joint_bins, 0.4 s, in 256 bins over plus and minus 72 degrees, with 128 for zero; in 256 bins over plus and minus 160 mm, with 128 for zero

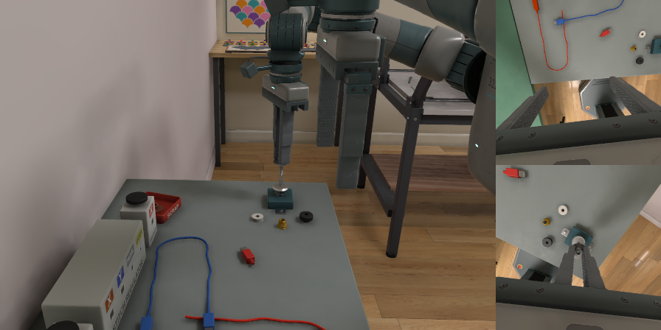R joints 108 32 -98 114 -76 86 -118, 527 -112 114, 0 0 -100, 31 -95 0, 16. L joints 118 45 -89 113 -63 101 -109, 495 223 253, 0 0 -100, 0 -100 0, 128. Torso joints 565. Camera 631 774 483, -3 -91 -40, -100 3 1

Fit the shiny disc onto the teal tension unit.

127 128 128 128 127 128 128 20 128 128 128 128 128 128 128 255 128
